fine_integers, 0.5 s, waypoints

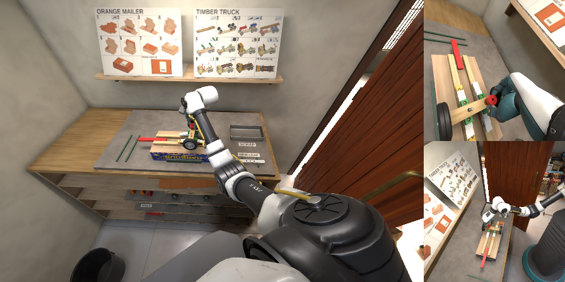R 614 -285 191, 0 1 -100, 99 12 0, 15, tips 15 25 124, 16 68 125, 7 44 67, -10 42 58, -22 41 52. Base. Head -33 46. Camera 60 -48 689, 59 -37 -72, -54 -84 0
61392,-28459,19075,-20787,-23481,-70,1546,1455,2548,12425,1571,6795,12544,656,4392,6707,-975,4173,5756,-2193,4066,5207,0,0,0,-5673,8004

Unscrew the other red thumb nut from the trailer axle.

61379,-28538,18945,-30272,-8372,-43,1668,1493,2467,12427,1472,6920,12545,657,4360,7335,-972,3882,6398,-2131,3859,5813,2,15,-2,-5664,8002
